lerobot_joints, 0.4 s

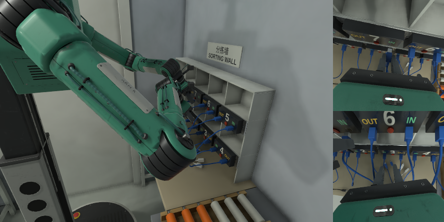R joints 41 31 -71 113 15 -80 64, 559 -70 224, 60 10 -80, 16 -99 0, 26. L joints 56 24 -77 103 27 -84 71, 619 34 265, 56 -3 -83, -6 -100 0, 15. Torso joints 862. Base. Camera 190 -742 605, 32 85 -42, 94 -35 1
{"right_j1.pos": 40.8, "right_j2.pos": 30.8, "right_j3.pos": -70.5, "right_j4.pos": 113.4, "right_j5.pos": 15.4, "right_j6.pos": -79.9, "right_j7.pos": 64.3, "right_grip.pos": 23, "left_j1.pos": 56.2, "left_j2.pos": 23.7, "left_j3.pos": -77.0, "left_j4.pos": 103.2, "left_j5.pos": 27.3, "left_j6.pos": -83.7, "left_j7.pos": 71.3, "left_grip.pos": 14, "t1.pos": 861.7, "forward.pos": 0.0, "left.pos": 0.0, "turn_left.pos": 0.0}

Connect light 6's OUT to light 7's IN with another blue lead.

{"right_j1.pos": 40.8, "right_j2.pos": 30.8, "right_j3.pos": -70.5, "right_j4.pos": 113.5, "right_j5.pos": 15.4, "right_j6.pos": -79.9, "right_j7.pos": 64.3, "right_grip.pos": 23, "left_j1.pos": 56.8, "left_j2.pos": 22.9, "left_j3.pos": -76.5, "left_j4.pos": 100.5, "left_j5.pos": 28.4, "left_j6.pos": -82.5, "left_j7.pos": 69.5, "left_grip.pos": 0, "t1.pos": 861.7, "forward.pos": 0.0, "left.pos": 0.0, "turn_left.pos": 0.0}
